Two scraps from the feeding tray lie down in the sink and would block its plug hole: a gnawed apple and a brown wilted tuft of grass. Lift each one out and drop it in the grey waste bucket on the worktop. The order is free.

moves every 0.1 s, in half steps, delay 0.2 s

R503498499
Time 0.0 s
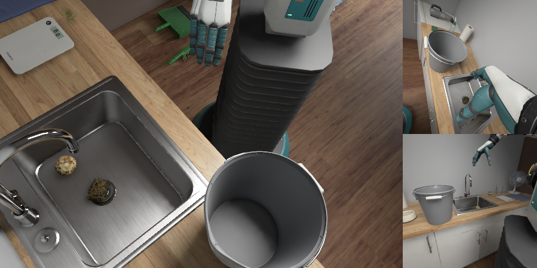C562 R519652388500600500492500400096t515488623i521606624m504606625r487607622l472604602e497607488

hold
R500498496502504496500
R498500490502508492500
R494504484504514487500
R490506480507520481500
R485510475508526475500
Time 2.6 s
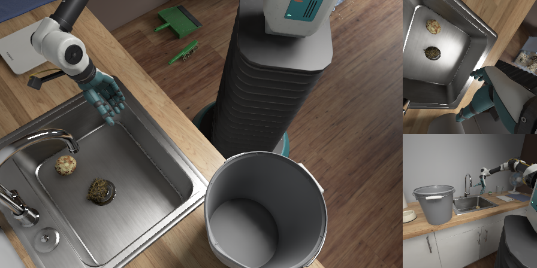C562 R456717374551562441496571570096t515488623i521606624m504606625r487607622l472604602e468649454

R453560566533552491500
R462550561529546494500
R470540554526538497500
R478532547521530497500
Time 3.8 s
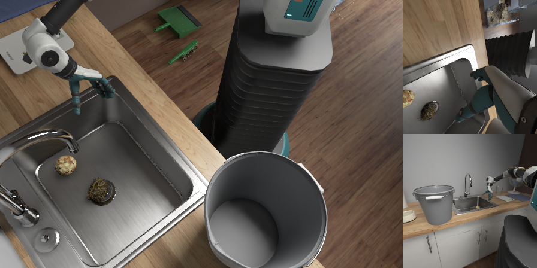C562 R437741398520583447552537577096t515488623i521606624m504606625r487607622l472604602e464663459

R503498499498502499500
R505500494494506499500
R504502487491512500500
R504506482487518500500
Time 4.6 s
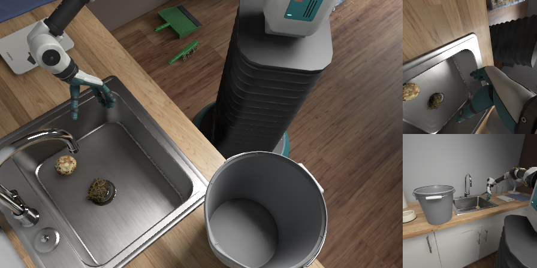C562 R436743392512576436563545564096t515488623i521606624m504606625r487607622l472604602e463665461

R498504453472548489500
R495500451471554486500
R492496452471560482500
R491494454472562475500
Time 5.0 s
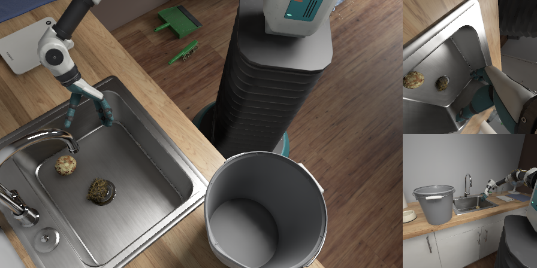C562 R434744381493562422581549532096t515488623i521606624m504606625r487607622l472604602e463670466

R489494457472566471500
R486496464476568466500
R485498471477568460500
R487502476479570457500
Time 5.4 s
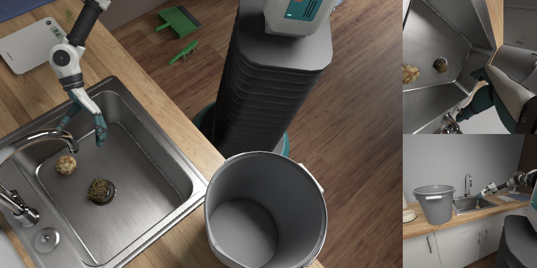C562 R430744371466551421592533482096t515488623i521606624m504606625r487607622l472604602e463679473

R491508482480568453500
R494512488484566450500
R499518493486562447500
R506524496488558446500
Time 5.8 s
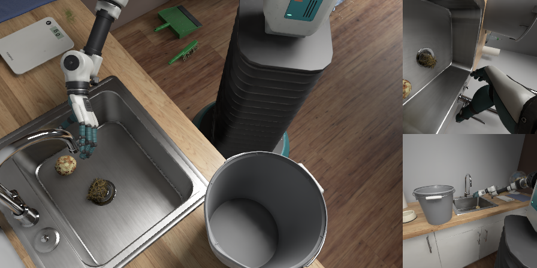C562 R426745367448554433580504441096t515488623i521606624m504606625r487607622l472604602e465690478

R513528500492554447500
R521530501496548449500
R529532500497544450500
R531530499497538454500
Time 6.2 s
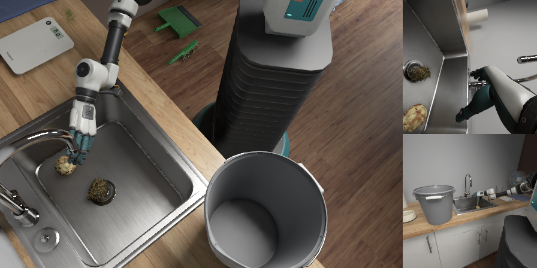C562 R427753366449573454538471412096t515488623i521606624m504606625r487607622l472604602e468701481

R533526500499532460500
R534524503501528465500
R532520502502522468500
R529516500501518474500
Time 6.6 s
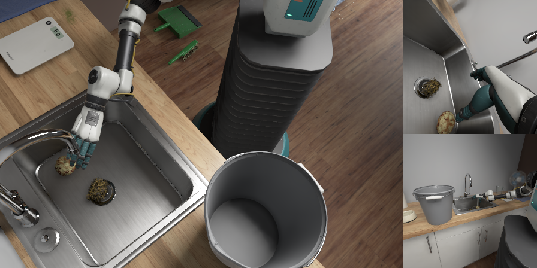C562 R434760366465587465502463407096t515488623i521606624m504606625r487607622l472604602e472709481

R522508500502512481500
R517504502502508487500
R511500501
hold
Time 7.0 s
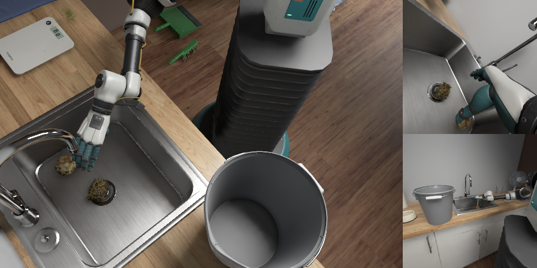C562 R439764367476592469485465407096t515488623i521606624m504606625r487607622l472604602e474714480

hold
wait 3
R504494502
hold
hold
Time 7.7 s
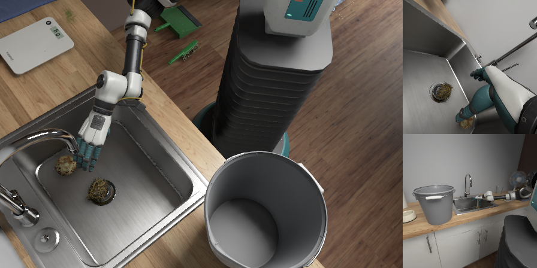C562 R440764367478593470483466408096t515488623i521606624m504606625r487607622l472604602e475714480

hold
R495502502503502504500t500504501i500498501m500499500r500497500l500498501
R483510503508502511500t500515503i500493502m500496500
R468524502515502516500t500506502i500497501m500498500
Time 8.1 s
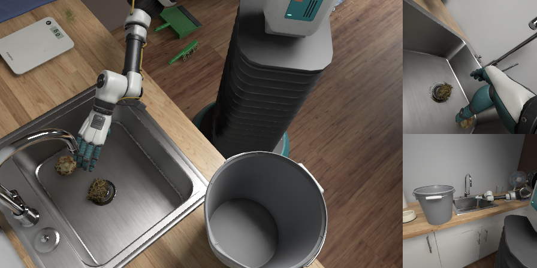C562 R440764367477593470483466408096t515488623i521606624m504606625r487607622l472604602e474714480

R456532499522502519500t500498500m500498500r500499500
R453536497525500521500
R451536496528498520500i500501500
R450536498531498519500
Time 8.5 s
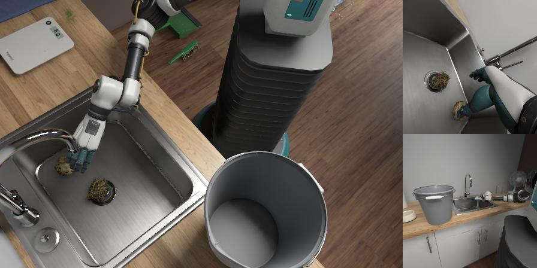C562 R432770367466592482485476404094t515494625i521602625m504604625r488603622l472602603e478721475

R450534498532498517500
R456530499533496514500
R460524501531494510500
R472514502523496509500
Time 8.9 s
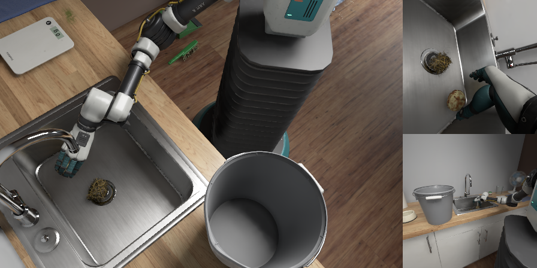C562 R420778367455589502488496401096t515491624i521602625m504603625r488603622l472602603e485728461

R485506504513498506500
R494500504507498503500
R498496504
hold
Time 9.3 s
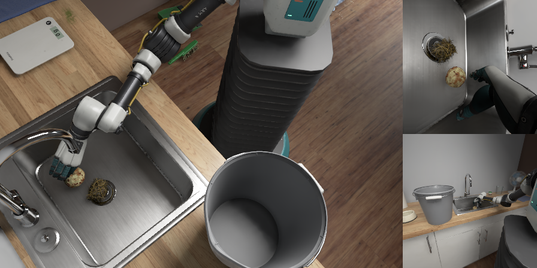C562 R415782368451586513491510401096t515491624i521602626m504603625r488603622l472602603e488728448

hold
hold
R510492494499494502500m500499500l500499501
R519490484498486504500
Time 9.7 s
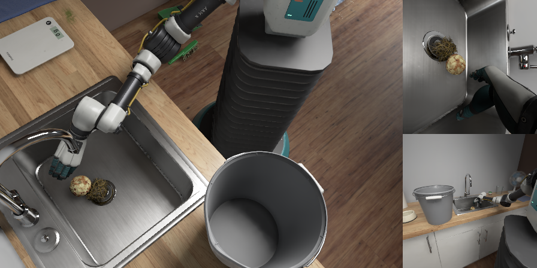C562 R415782368451586514492511401096t515491624i521602626m504603625r488603622l472602603e488728448

R531488473499478506500
R539488465498470508500
R545492457497466510500
R543500456497468510500l500501500
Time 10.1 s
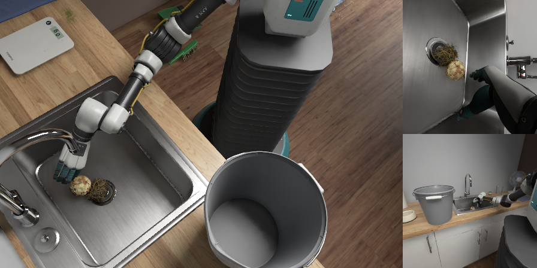C562 R419781363447584507503510401096t515491624i521602626m504602625r488603622l472601604e489728448

R536518457498476508500
R524536463500484504500
R509546477499492502500
R496546489499496502500t500504500i500497500m500496500r500496500l500499501
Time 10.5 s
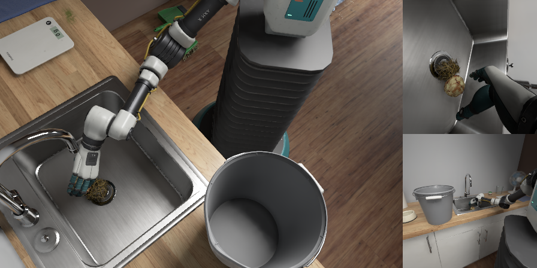C562 R426783354441581494523510403096t515491624i521602626m504602625r488603622l472601604e492731445

R492542498i500497500
R491532500t500503500
R496522503
R498510504i500504498
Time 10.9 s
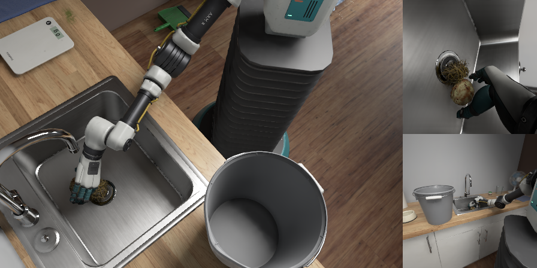C562 R425794351441580493526510404087t515495624i521596627m504599625r488600622l472599605e496729435

R501502503
Ri500502499
Ri500505498
Ri500503498
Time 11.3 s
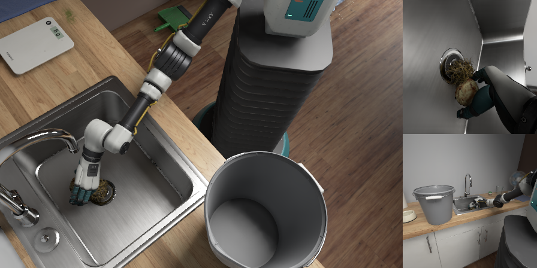C562 R424797351441580493526510404087t515495624i521595627m504599625r488600622l472599605e497727431

Ri500506498
Ri500504498
Ri501505498
R505492504i501504498
Ri501505498
Ri500504498
Ri500505498
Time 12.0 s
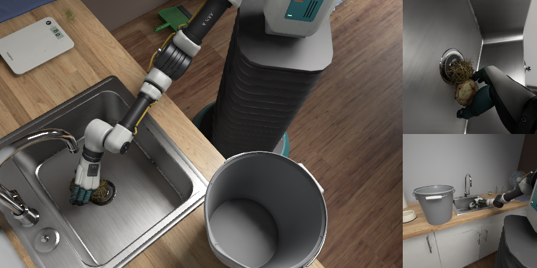C562 R424796351441580493526510404086t515495624i521594627m504599625r488600622l472599605e497727432

Ri500504498
Rt500513500i500498498m500488500r500488500l500493503
hold
Rt500512500i500497498m500488500r500489500l500493503
Rt500512500i500493499m500488500r500488500l500490502
Rt500499500i500489500m500490500r500489500
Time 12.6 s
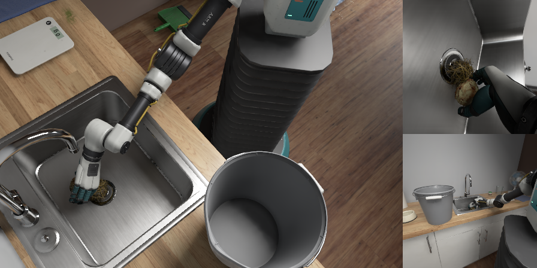C562 R424796351441580493526510404071t515504624i521592627m504590625r488590622l472594607e497728432

Ri500489500m500500499r500495500
Rt500502500i500502500m500500499l500497500
Rt500510500i500503500m500500499
Rt500516499i500502500m500497500
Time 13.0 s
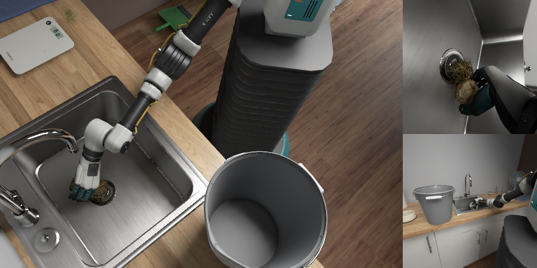C562 R424796351441580493526510404061t515506624i521583626m504581625r488579622l472584609e497728432

Ri500496500m500496500
Ri500493500m500494500r500499500l500499500
Rm500492499l500498500
hold
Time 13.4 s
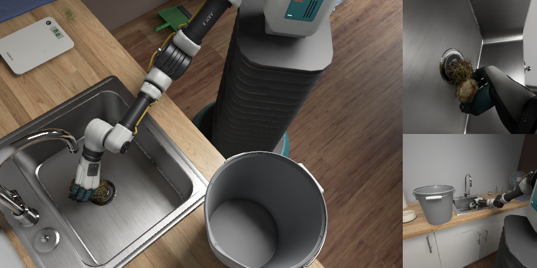C562 R424796351441580493526510404059t515511624i521587626m504584625r488580622l472582609e497728432

hold
R503486504
R505474503
R512448499
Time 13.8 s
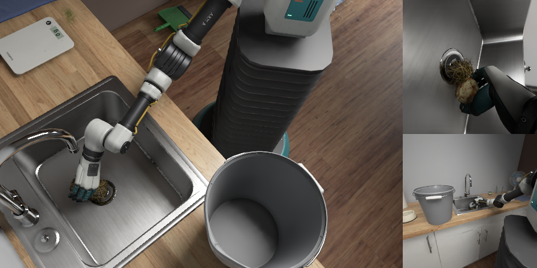C562 R424796351441580493526510404058t515511624i521585626m504582625r488579622l472580609e497728432

R526424492500498500500
R541410484497496501500
R551408476497494501500
R559410470496494503500
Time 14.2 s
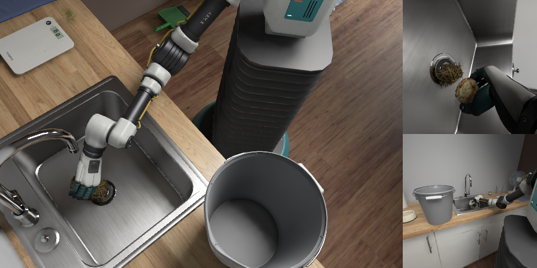C562 R428785350441580492526510404058t515511624i521585626m504582625r488579622l472580609e495730438

R565412467495494502500
R568416468496492500500
R566416469496492500500
R564416469496492500500
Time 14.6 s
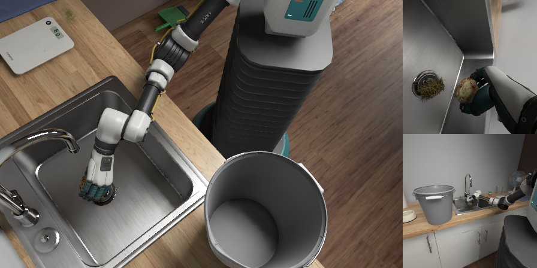C562 R440767343440579487531507405058t515511624i521585626m504582625r488579622l472580609e495732442

R563414470494492499500
R562412472494492499500
R561412474494492499500
R561408474492492498500
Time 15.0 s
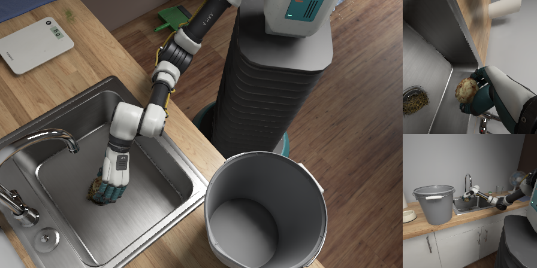C562 R453750336441578480536504407058t515511624i521585626m504582625r488579622l472580609e498732438

R559410475492492498500
R559408475493490497500
R559406475493490497500
R557406478493490497500
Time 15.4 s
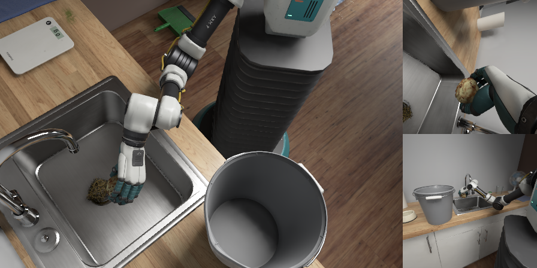C562 R466731330443578473542498409058t515511624i521585626m504582625r488579622l472580609e502731431

R559408479491490496500
R558408481491490496500
R560406482491490496500
R561408483493490497500
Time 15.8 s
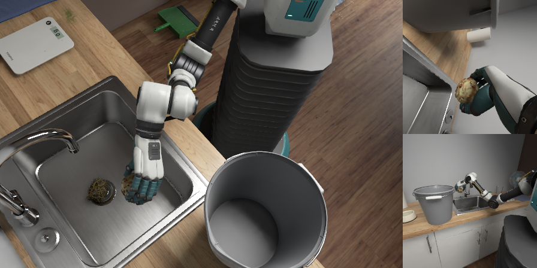C562 R478713324448578464548492413058t515511624i521585626m504582625r488579622l472580609e507726420

R563410484494488495500
R566412483492488494500
R568414484492486494500
R574420484494486495500
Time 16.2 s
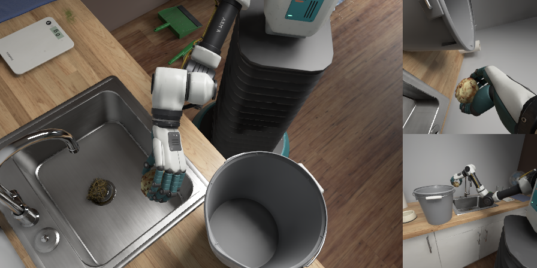C562 R491694320454577456555486418058t515511624i521585626m504582625r488579622l472580609e514719409

R580430485494486495500
R591442482495484493500
R596456480495482493500
R598482481497482492500
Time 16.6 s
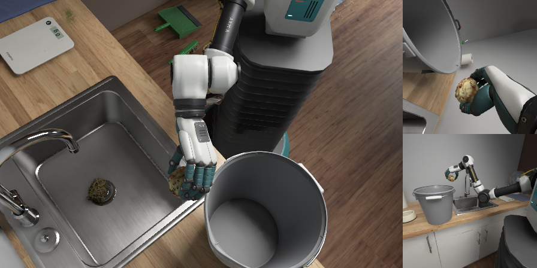C562 R507679316462576448562479425058t515511624i521585626m504582625r488579622l472580609e524710400

R601506480500482491500
R596530480502482492500
R591546482503482495500t499511499m501494499
R586558483503484495500
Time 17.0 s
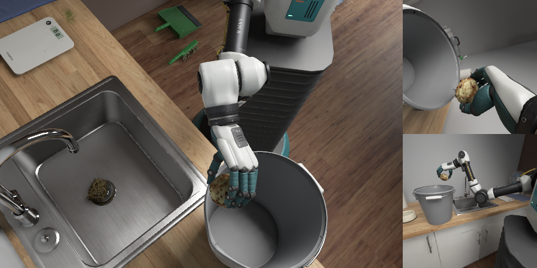C562 R528677311474578443570474434058t515511624i521585626m504582625r488579622l472580609e537707395

R582562486503486493500
R572558488505486494500
R562552490504488495500t499509500i500496500m500495500
R545536495502492496500t500503500i500499500m500498500
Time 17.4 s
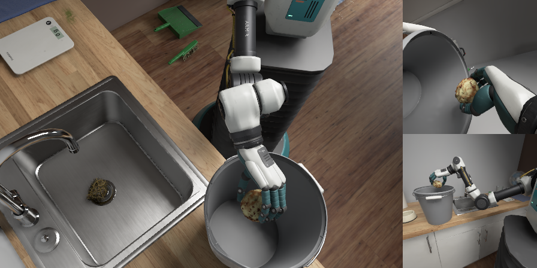C562 R546690307484580443576473441058t515511624i521585626m504582625r488579622l472580609e549712398

R529522500501496498500t500499500i500501500m500501500r500501500l500501500
R514506502t500497500i500504500m500503500r500504500l500504500
Rt500495500i500505500m500505500r500506500l500506500
Rt500485500i500512500m500515500r500517500l500516496
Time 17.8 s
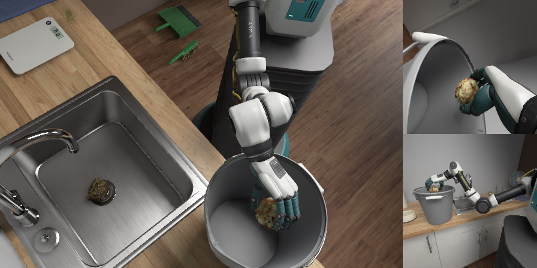C562 R554698305489582443579472445060t515509624i521586626m504583625r488579622l472581609e554716400

Rt500487500r500515500l500514496
R502498501t500492500r500512500
hold
hold
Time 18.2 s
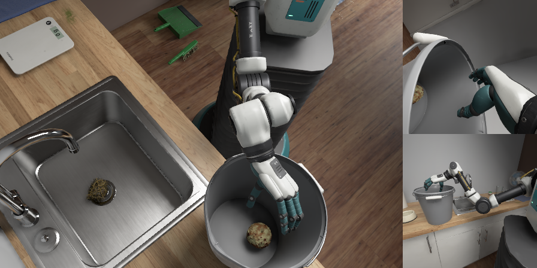C562 R554698305489582443579472445087t515496624i521598626m504597626r488596622l472597606e555716400

hold
hold
R489482504t500503501m500499500r500499499
R473464505496502503500t500507501i500497500m500498500
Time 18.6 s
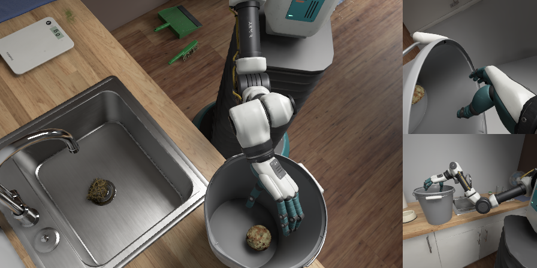C562 R554698305489582443579472445088t515495625i521599626m504598625r488599622l472598605e555716400

R452442508496504505500t500502500i499500500m500499500
R435430511495504506500t500504500i500498500m500499500
R420426515495504506500t500496499i500501500m500501500
R412438518495504506500
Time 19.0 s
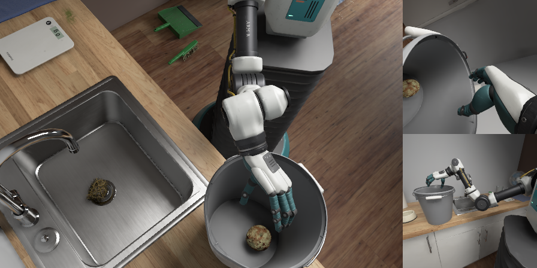C562 R546690306486580442578473444082t515500625i521597626m504597625r488597621l472598605e550713398

R404456520495506506500
R399476520497506507500
R397498521497506507500
R398516524498506508500
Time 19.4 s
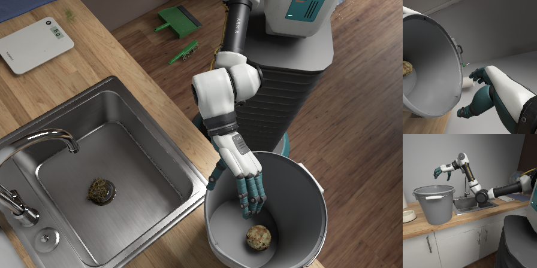C562 R526679309480577440577474442086t515497624i521598626m504598625r488598621l472598605e535708396

R404534525501506507500
R410546526501506507500
R416560526503504508500
R423570527504504506500
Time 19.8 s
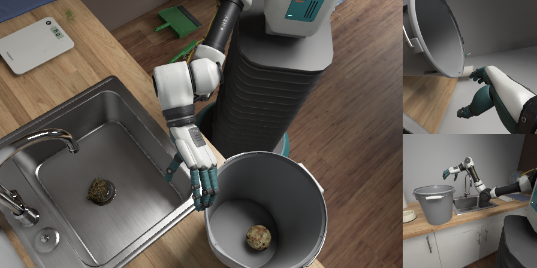C562 R504684314474576440576478439086t515497624i521598626m504598625r488598621l472598605e516710402

R432578527504502506500
R441582527504502506500m500499500
R447586528506502505500
R449590529506502505500
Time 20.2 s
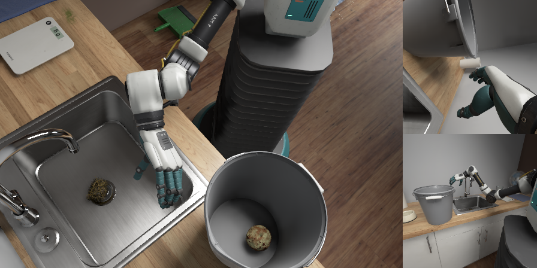C562 R487700319469576443576483437086t515497624i521598626m504598625r488598621l472598605e502717415

R452592530506500505500
R453592533506500505500
R455592534506500505500
R455590534506502505500
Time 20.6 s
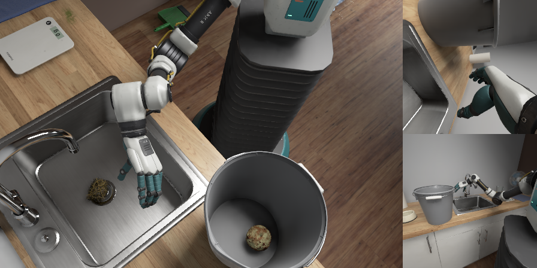C562 R476720325466577447576489436086t515496624i521598626m504597625r488598621l472598605e494722429

R454592536506502505500
R453590537505502503500
R451588538505502503500
R448584539505502503500
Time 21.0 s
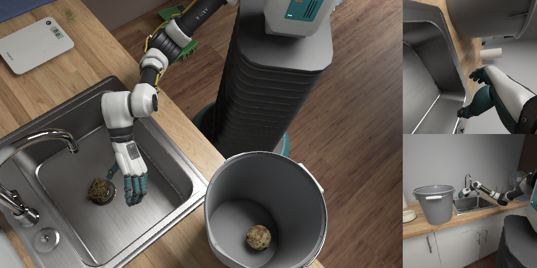C562 R466740333463578450575495435086t515496624i521598626m504597625r488598621l472598605e489725441

R445584540506502501500
R443582541504504500500
R442580543504506502500
R444582542504506502500
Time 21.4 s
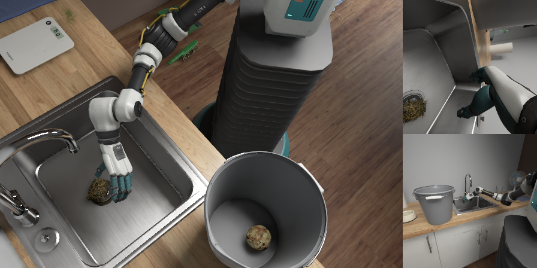C562 R454759341461580454574498433086t515496624i521598626m504597625r488598621l472598605e485725449

R451580537504506502500
R460578532502506501500
R476558517
R490534502
